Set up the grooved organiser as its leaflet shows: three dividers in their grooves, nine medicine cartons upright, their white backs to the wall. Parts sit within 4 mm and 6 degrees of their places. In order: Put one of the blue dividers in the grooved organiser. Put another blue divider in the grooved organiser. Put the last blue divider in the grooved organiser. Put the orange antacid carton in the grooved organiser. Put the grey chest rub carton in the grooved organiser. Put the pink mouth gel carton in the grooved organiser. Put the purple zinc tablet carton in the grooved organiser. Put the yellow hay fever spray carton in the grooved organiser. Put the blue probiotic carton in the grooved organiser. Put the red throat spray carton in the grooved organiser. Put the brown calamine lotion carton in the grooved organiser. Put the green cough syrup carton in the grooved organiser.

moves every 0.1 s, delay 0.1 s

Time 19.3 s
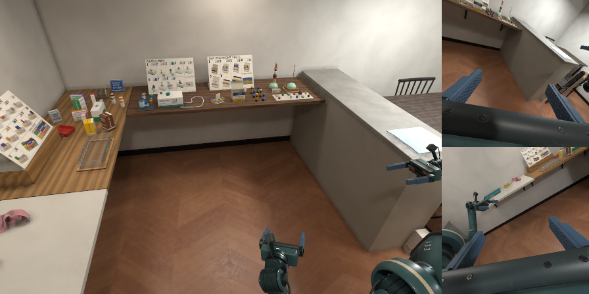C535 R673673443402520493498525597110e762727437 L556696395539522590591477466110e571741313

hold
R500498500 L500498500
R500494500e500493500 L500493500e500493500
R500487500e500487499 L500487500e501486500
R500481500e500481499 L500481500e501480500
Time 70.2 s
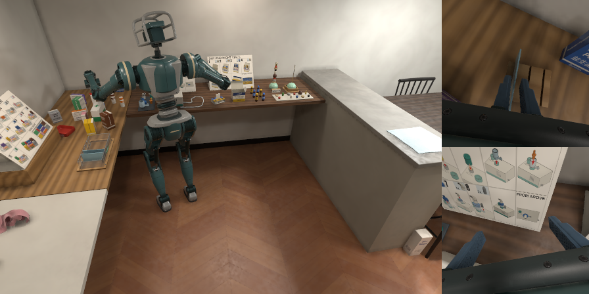C535 R432701799463576553581500558110e507694732 L237727772479580556594500535016e288694678

L498515507
L499510504
L499506502
hold
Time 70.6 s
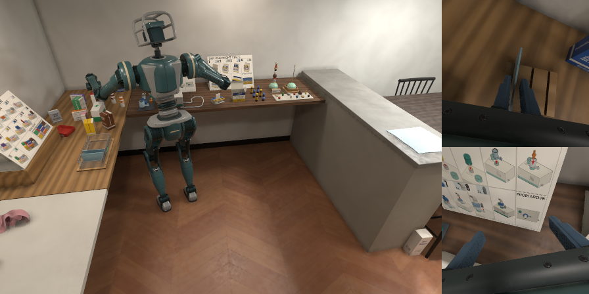C535 R432701799463576553581500558110e507694732 L236734775479580556594500535016e290694682

L500501501
hold
hold
L500500500499499500484
hold
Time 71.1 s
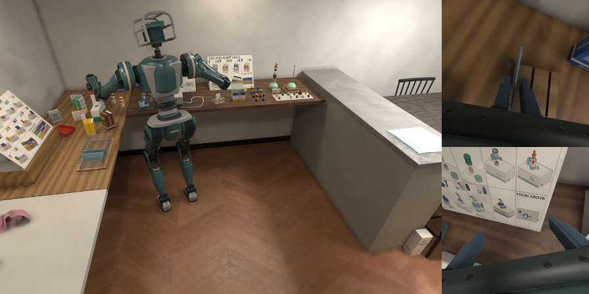C535 R432701799463576553581500558110e507694732 L236735775479580556594500535016e290694682

L500500500500500500500
hold
hold
hold
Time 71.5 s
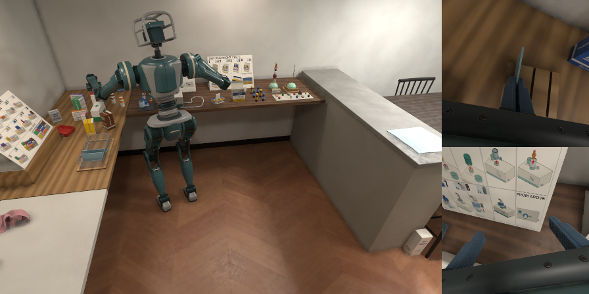C535 R432701799463576553581500558110e507694732 L236735775478581555593501536002e290694682

L500497500
L500493500
L500486500
L500479500
L500469498500498500500e496495499
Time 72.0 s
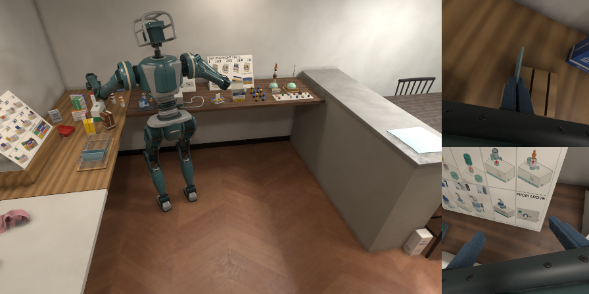C535 R432701799463576553581500558110e507694732 L236732775478581555593501536002e289693682

L500461495500496500500e495495498
L501456490500494500500
L502453485500493500500
L504456475500492500500
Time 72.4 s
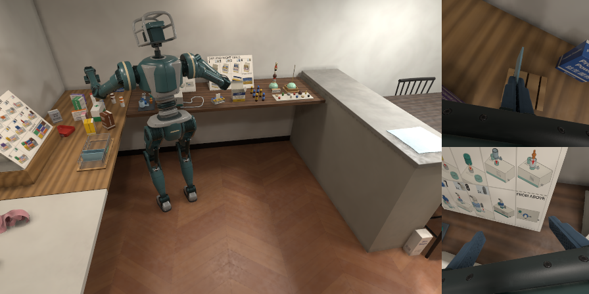C535 R432701799463576553581500558110e507694732 L236717773475581554591501540002e287691681

L505463467500491500500
L507475458500491500500e494507470
L508485452500491499500e496510464
L509494449499491499500e498511459
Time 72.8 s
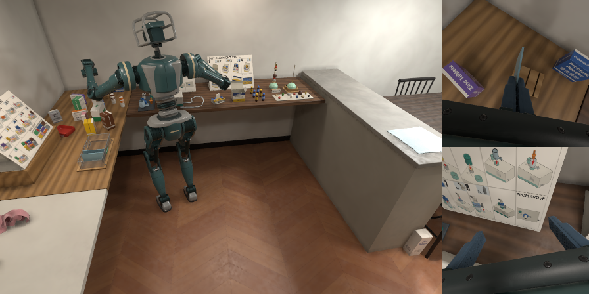C535 R432701799463576553581500558110e507694732 L238701760468580551586501552002e283691671

L509498448499491500500e500509457
L510500451499492500500e502508457
L509501456500494500500e503506461
L506501466500496500500
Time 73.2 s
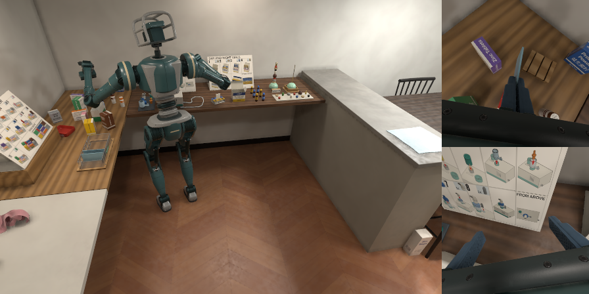C535 R432701799463576553581500558110e507694732 L242699739462580546578501562002e283695653

L504501478499497499500
L502501490
hold
hold
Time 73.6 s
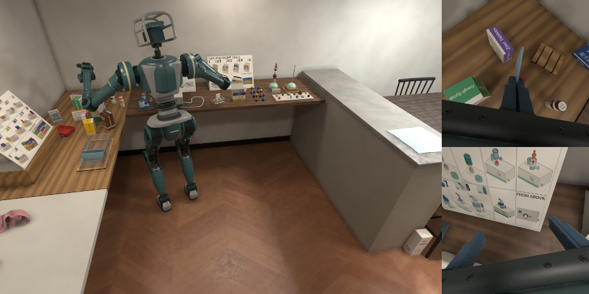C535 R432701799463576553581500558110e507694732 L244699728461581544576501566002e284696644

hold
B499498502
B495492509
B490484519
L501499500501500501500 B485477528
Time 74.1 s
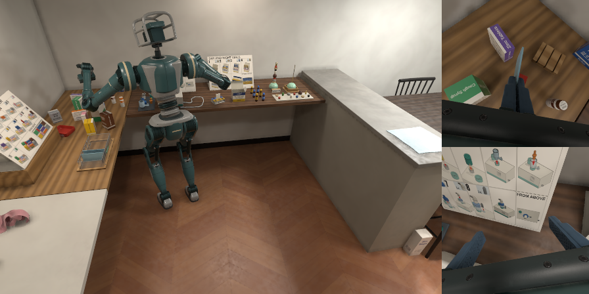C535 R432701800462576552580500559110e509694735 L245699726460581543574501567002e288696641

B482471535
B480468539
B480467539
B481469537
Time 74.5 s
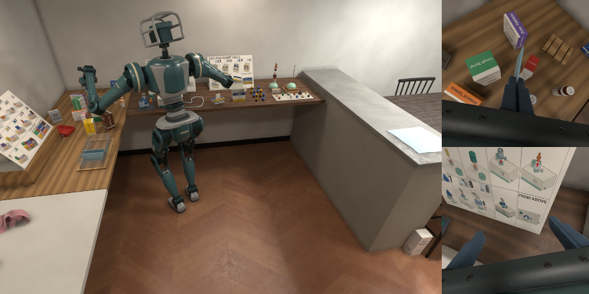C535 R432701801457576548575500566110e514694742 L253699710456580540568501573002e302697631

L500500500 B483473532
B487480525
B492488516
hold
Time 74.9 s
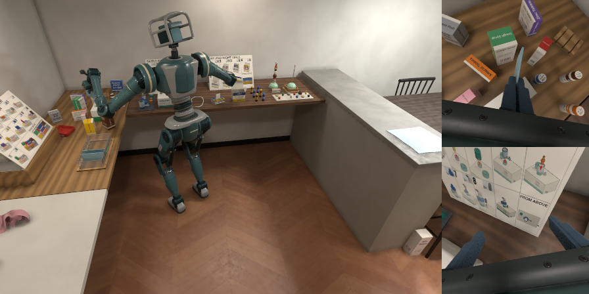C535 R433701802453576544568500574110e521694752 L264699694452580536560501580002e321697619

hold
hold
hold
hold
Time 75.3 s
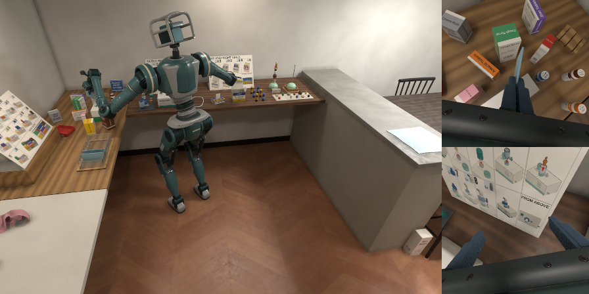C535 R433701802452576544567500574110e520694752 L264699693452580535560501580002e321697619

hold
L500501493500499500500
L501501484500498500500
L502503470500496500500
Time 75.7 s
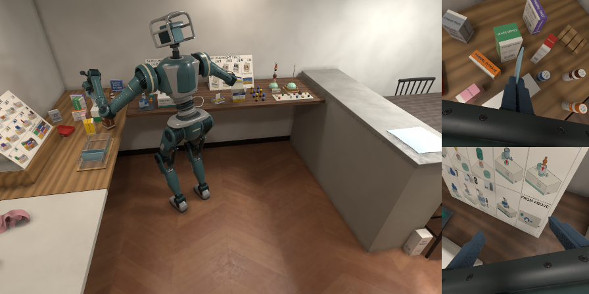C535 R433701802452576544567500574110e520694752 L264699691451580535559501581002e321697619

L504504459500493500500
L506506451500491500500e523508471
L508506447500490500500e528512473
L510506446500490499500e531514477
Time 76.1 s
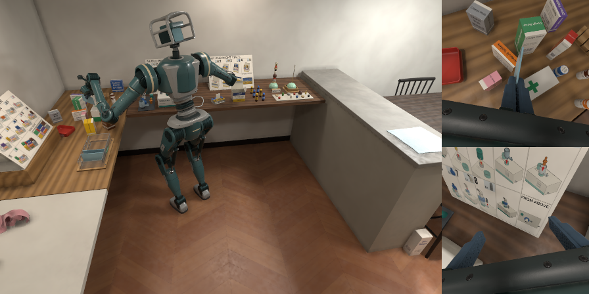C535 R433701802452576544567500574110e520694752 L266701674448580530551500586002e328699607

L513506447499489499500
L515506447499488500500
L517506447499488500500
L519506448500488499500e537508481
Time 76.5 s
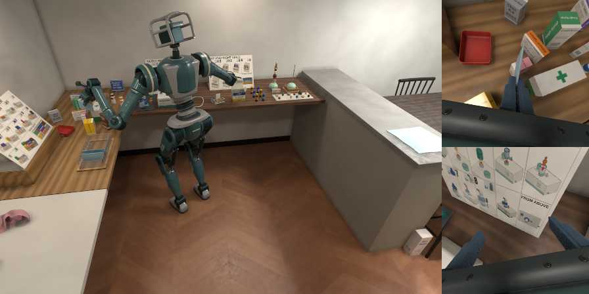C535 R433701802452576544567500574110e520694752 L272703649443580521535500594002e346706597

L520506449500487499500e539504478
L522506450500487500500e541505484
L524506450500487500500
L526506451500488499500
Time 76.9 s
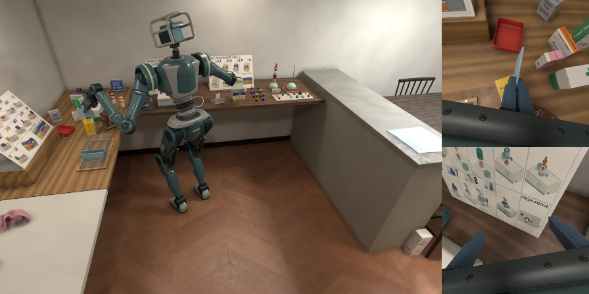C535 R433701802452576544567500574110e520694752 L280705630441580512520500598002e359707591

L528506452500488499500
L529506453500488500500
L531507454500489500500
L532508455500489500500
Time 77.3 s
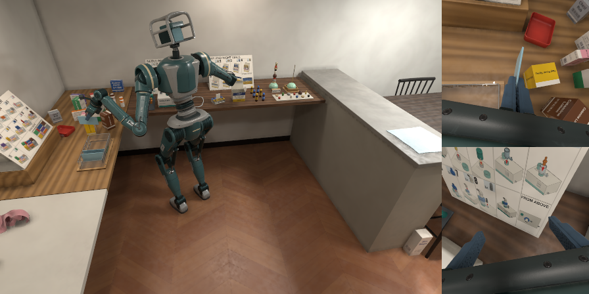C535 R433701802452576544567500574110e520694752 L291707610440580502503499600002e377711590

L532510457500490499500
L529514462500491499500
L525518468500492500500
L515519481500494500500
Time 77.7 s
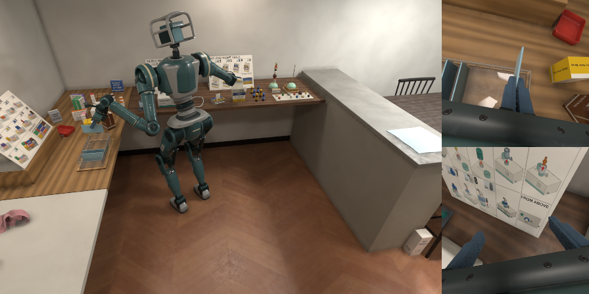C535 R433701802452576544567500574110e520694752 L304712593440580495489499599002e396711593

L505517494500496500500
L500511500
hold
hold
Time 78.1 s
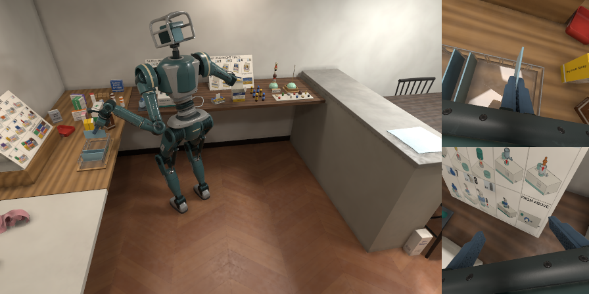C535 R433701802452576544567500574110e520694752 L306718590441580492484499599002e403713598

hold
L501500499
L503502499500500499500
L502505499
L501508500
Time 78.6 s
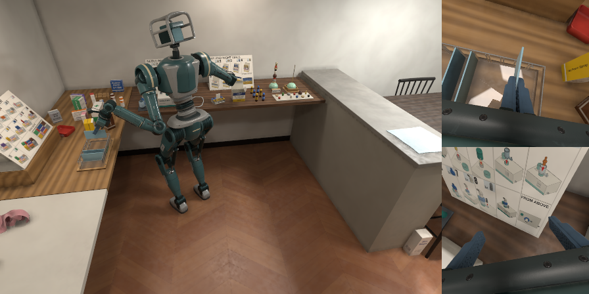C535 R433701802452576544567500574110e520694752 L307719589441580492484499599002e403713598

L500510500
L500510500
L500507500
L500505500
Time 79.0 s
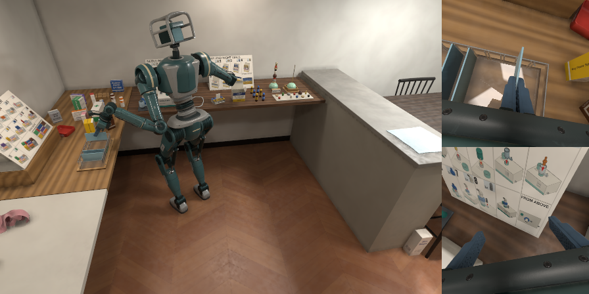C535 R433701802452576544567500574110e520694752 L307722589441580492484499599002e405713599

hold
hold
hold
L501507500
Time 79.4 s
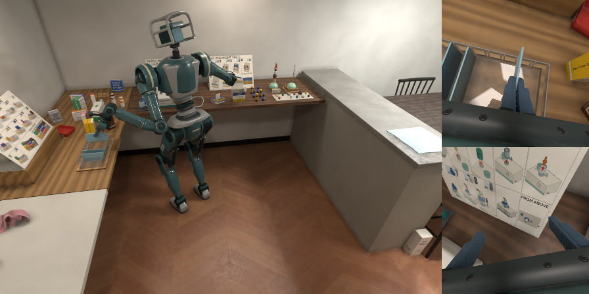C535 R433701802452576544567500574110e520694752 L307723589441580492484499599002e406714600

L501514500501500500500
L501521500
L501522500
L501520500500500499500
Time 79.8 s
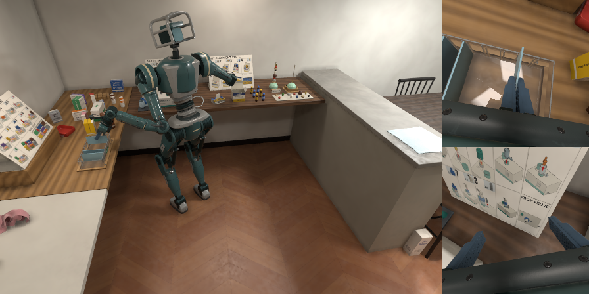C535 R433701802452576544567500574110e520694752 L307731590441580493484498599002e408715604

L501516500
L501511499
L501508499
hold
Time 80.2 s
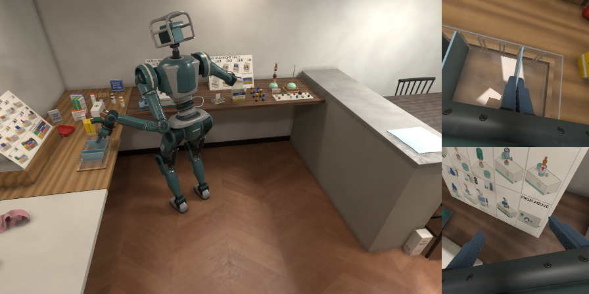C535 R433701802452576544567500574110e520694752 L307735590441581493484498599002e409715606

hold
L501502499500500500540
L501502499500500500540
L500501500500500500540
L500499500500500500540
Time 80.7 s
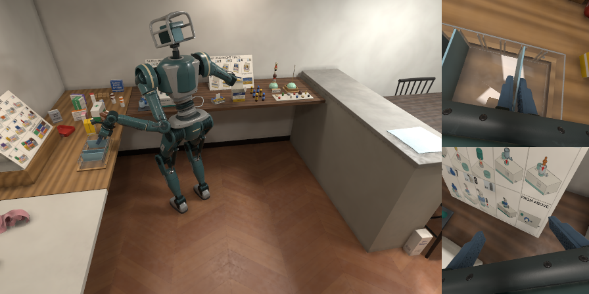C535 R433701802452576544567500574110e520694752 L307736589442581493484498599013e409715606

hold
hold
hold
hold
